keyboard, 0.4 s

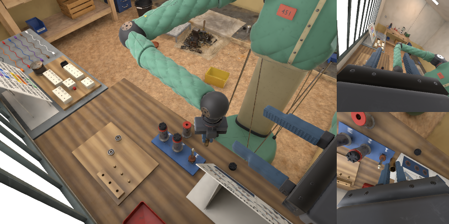R 119 706 405, 0 100 0, 100 0 -1, 17. L 113 251 153, -65 10 75, 71 -26 65, 60. Base. Camera 888, -4 79 61, 100 5 0

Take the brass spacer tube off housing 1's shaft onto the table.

R> d47 f69 w14 x17 L> d1 s1
